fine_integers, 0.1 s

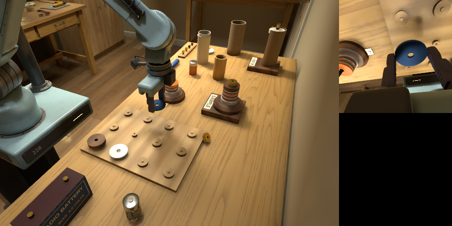R 521 182 99, 1 0 -100, -1 -100 0, 49. Camera 785 -280 473, -35 69 -63, 90 44 -2
52150,18231,9936,-31383,184,-135,4857

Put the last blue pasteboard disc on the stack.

51102,23351,10870,-31371,159,-128,4108
